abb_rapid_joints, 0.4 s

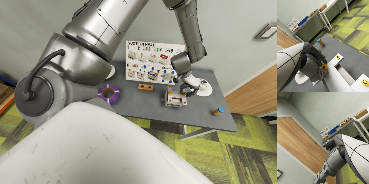R joints 165 91 113 140 -61 -89 -116, 378 -479 326, 94 30 -17, 31 -95 6, 104, tips 9 -10 133, 25 112 135, 7 113 135, -11 113 131. L joints 118 29 -134 101 -135 -7 -108, 546 2 119, 0 0 -100, -30 95 0, 20, tips 15 -32 134, 26 -68 135, 7 -68 135, -11 -47 60. Torso joints 784. Base. Head 38 57. Camera 110 41 620, 43 34 -83, 62 -79 0
T_ROB_R: MoveAbsJ [164.6,90.8,112.8,139.9,-60.9,-88.7,-116.0], vmax, fine, tool0;
T_ROB_R: g_MoveTo 103.7;
T_ROB_R: Set_thumb [8.8,-10.0,133.1];
T_ROB_R: Set_index [24.9,112.2,134.9];
T_ROB_R: Set_middle [6.5,112.7,135.3];
T_ROB_R: Set_ring [-11.4,113.1,131.3];
T_ROB_L: MoveAbsJ [117.6,29.4,-134.3,101.1,-135.1,-6.7,-107.8], vmax, fine, tool0;
T_ROB_L: g_MoveTo 20.3;
T_ROB_L: Set_thumb [15.5,-31.6,133.9];
T_ROB_L: Set_index [26.1,-68.1,135.3];
T_ROB_L: Set_middle [6.9,-68.0,134.8];
T_ROB_L: Set_ring [-10.7,-46.7,60.3];
Set_torso [784.2];
Set_base [0.0,0.0,0.0];
Set_head [38.1,56.5];

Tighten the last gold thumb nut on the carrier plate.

T_ROB_R: MoveAbsJ [164.6,90.7,112.8,139.9,-60.9,-88.7,-115.8], vmax, fine, tool0;
T_ROB_L: MoveAbsJ [107.9,37.5,-116.8,109.5,-130.4,29.9,-95.5], vmax, fine, tool0;
T_ROB_L: g_MoveTo 30.6;
T_ROB_L: Set_thumb [14.3,-25.9,133.8];
T_ROB_L: Set_index [25.4,-74.4,135.2];
T_ROB_L: Set_middle [6.9,-73.7,134.8];
T_ROB_L: Set_ring [-10.7,-45.7,64.8];
Set_head [37.9,56.5];
